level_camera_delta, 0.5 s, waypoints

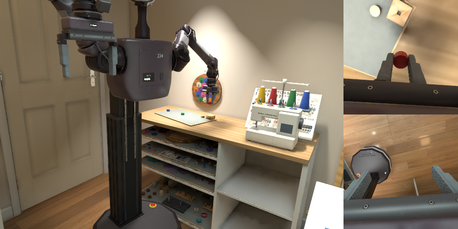R -199 50 593, 0 100 0, -71 0 -71, 110. L 287 338 1674, 0 100 1, 88 0 -48, 25. Base. Camera 1251, 1 25 97, 100 -3 0

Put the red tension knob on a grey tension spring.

R500500500500500500500 L609414365498459500497 B500500500
